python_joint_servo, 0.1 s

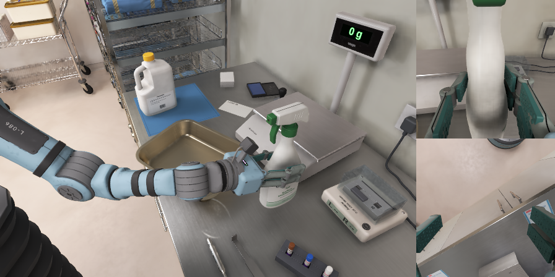R joints 70 0 45 0 -115 0, 553 -211 216, 0 0 -100, 0 100 0, 120. L joints 36 3 66 -50 -42 -127, 658 363 192, 80 55 -25, 57 -82 0, 51. Torso joints 488. Camera 582 -63 631, -17 73 -66, 98 20 -4
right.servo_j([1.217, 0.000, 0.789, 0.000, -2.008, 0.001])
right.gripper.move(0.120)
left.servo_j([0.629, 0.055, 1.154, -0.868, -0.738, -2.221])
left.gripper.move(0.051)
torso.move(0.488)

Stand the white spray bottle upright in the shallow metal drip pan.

right.servo_j([1.209, 0.001, 0.810, 0.001, -2.018, 0.000])
left.servo_j([0.626, 0.053, 1.165, -0.870, -0.743, -2.224])
left.gripper.move(0.033)
